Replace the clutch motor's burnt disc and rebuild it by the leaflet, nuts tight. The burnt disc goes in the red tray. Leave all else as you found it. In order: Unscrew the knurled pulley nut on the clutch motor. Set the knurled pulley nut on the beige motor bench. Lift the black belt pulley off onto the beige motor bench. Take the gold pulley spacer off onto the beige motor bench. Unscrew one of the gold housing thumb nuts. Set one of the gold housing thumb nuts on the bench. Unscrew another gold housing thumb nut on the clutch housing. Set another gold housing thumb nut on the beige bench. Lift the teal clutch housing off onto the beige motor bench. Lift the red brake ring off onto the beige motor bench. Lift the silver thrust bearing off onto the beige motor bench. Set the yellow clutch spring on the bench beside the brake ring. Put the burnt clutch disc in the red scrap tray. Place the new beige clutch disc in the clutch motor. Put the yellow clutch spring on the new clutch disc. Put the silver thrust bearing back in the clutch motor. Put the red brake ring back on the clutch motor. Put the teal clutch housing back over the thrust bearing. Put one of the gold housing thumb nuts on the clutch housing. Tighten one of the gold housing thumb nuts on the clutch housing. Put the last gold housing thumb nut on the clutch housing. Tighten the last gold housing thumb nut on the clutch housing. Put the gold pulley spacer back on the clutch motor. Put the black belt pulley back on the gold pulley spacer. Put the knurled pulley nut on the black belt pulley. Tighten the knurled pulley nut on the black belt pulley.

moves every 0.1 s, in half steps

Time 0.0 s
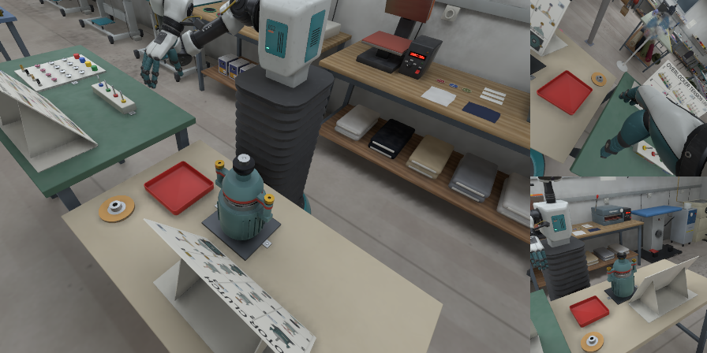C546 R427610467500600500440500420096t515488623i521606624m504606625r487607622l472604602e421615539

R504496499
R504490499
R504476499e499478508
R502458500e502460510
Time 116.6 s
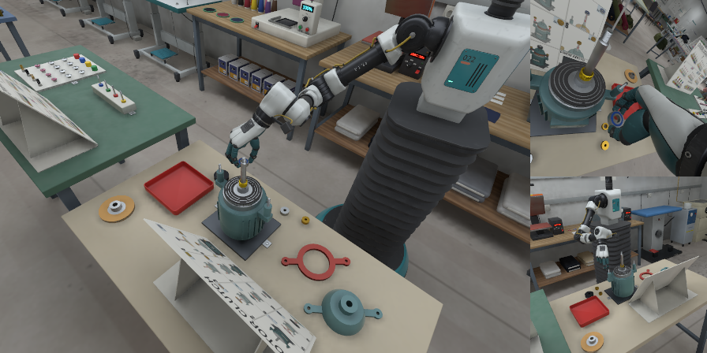C546 R496647408500600500406500466028t516525624i524567625m507568625r490543556l478542551e561619481

R547634536500550500500
R552636528502546500500
R555634521502538500500t500510498m499495498
R551624512502524500500t500511498i499495499m499494498
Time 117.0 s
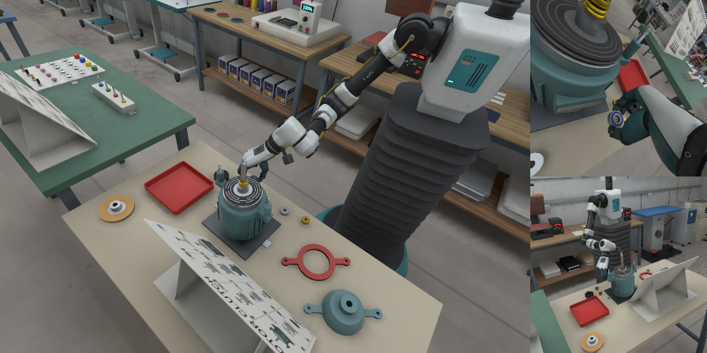C546 R505673413500600500400500494027t516525624i524567625m506568625r490543556l478542551e578632479

R538608506500512500500t500508499i500496499m500496499
R522584501t500508498
R510556500
R504530499
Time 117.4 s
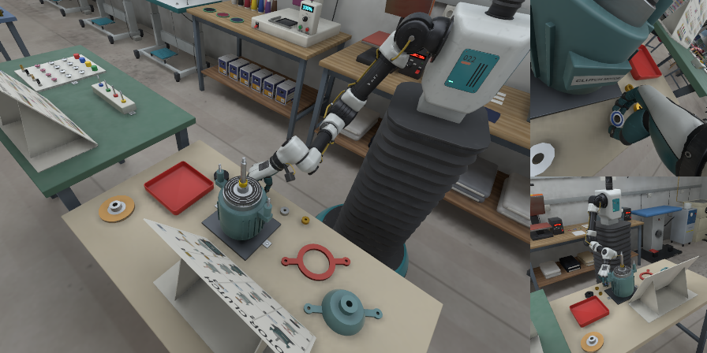C546 R509688414500600500400500497027t515525624i524566625m506568625r490543556l478542551e587636476

R502510498
hold
Rt502511498i499496499m500494498
Rt502512498i499495499
Rt502509498i499496499m500495498
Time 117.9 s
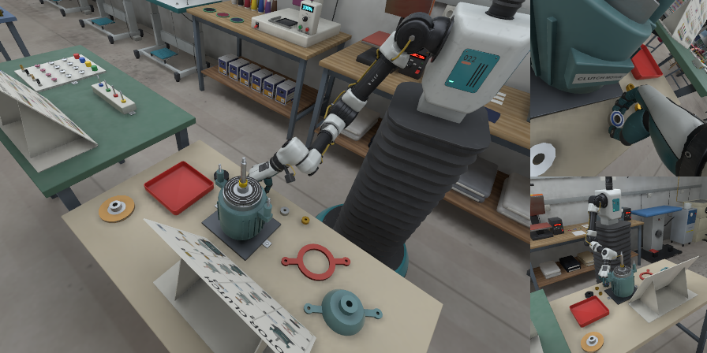C546 R509688414500600500400500497027t515525624i524566625m507568625r490543556l478542551e587637476

Rt501503500i500499500m500498500
R500500500t500499500i500501500m500501500
Rt500496500i500504500m500503500
R502498500t500495500i500505500m500505500
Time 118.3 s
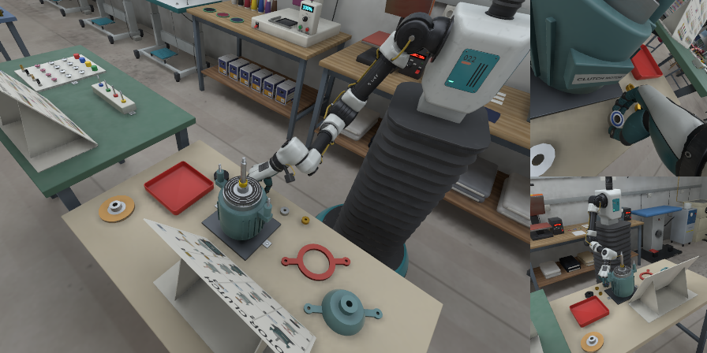C546 R509688414500600500400500497030t515524624i524568625m507569625r490543556l478542551e587637476

R502490500
R502476500t500496500i500503500m500504500
R498450498t500499500i500503500r500499501l500499501
R492424497t501502500i499499500m500499500r500497510l501497509
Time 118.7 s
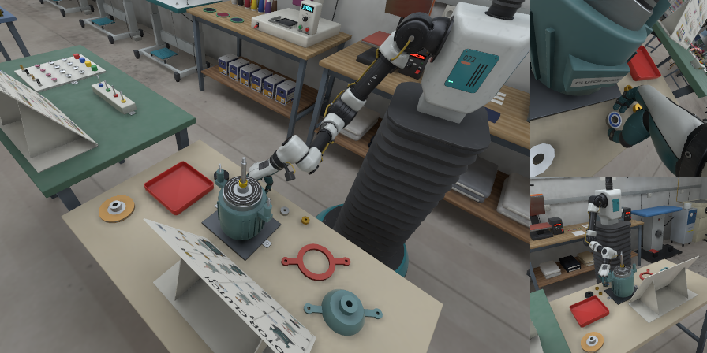C546 R509685414500600500400500497039t514519624i524572625m507574625r490543556l478542551e586636476

R479394491496492501500t501507500i499496500m500496500r500498509l501498508
R466376485492482499500t500502500i500499500m500497500r500499508l501499506
R453364476488470498500t500504500i500498500r500500502
R448364472486462498500t500498500i500502500r500500501
